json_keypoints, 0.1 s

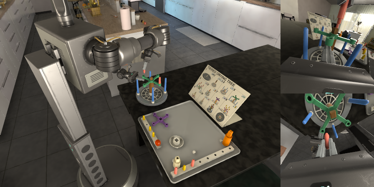R 536 5 1054, -19 18 -96, -71 -71 1, 12. L 542 28 927, 31 -95 0, -95 -31 0, 0. Base. Camera -272 -827 1753, 52 57 -64, 71 -70 -5
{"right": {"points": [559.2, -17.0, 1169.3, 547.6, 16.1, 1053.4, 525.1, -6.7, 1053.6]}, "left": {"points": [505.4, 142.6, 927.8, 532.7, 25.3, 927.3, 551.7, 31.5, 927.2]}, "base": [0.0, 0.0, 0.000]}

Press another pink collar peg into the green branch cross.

{"right": {"points": [565.9, 1.2, 1147.2, 550.9, 30.3, 1031.4, 536.8, 16.2, 1031.4]}, "left": {"points": [505.3, 142.1, 927.8, 532.4, 24.7, 927.3, 551.9, 31.0, 927.3]}}
